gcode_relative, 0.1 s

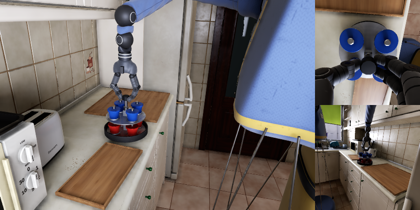R 678 -113 1092, 0 0 -100, -98 -21 0, 24, tips 0 -24 176, 15 22 177, -15 23 178. Base. Camera 156 759 1462, 35 -86 -38, -92 -39 4

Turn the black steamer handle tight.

G91 G1 X0.0 Y0.0 Z0.0 A0.1 B0.0 C-10.5 S9.0
